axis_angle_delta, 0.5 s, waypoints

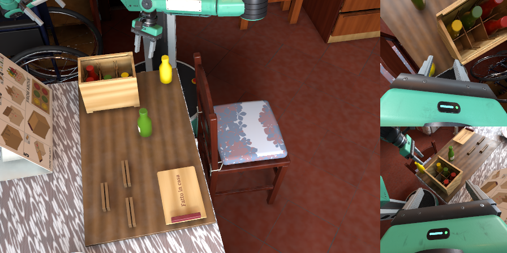R 426 -343 378, 35 68 -64, 88 -47 -2, 110. L 440 -16 212, 27 -16 -95, -49 -87 1, 54. Base. Camera 1630 157 1281, -61 1 -79, -1 100 2

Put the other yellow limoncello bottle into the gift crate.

right position: 0.0 0.0 0.0; rotation: -0.97 -0.06 -0.22 0.1
left position: -6.2 9.2 -0.2; rotation: 0.40 0.92 -0.01 0.9
base: 0.0 0.0 0.0
